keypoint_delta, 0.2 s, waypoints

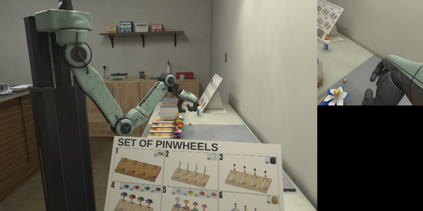R 165 373 1439, 2 96 27, 98 -6 16, 12, tips 22 34 129, 24 79 131, 8 53 90, -13 48 80. Base. Camera 498, -1 22 98, 100 2 0

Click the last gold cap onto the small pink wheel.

R514509520488501491494500505t500500500i500500500m500500500r500499500 B500500500
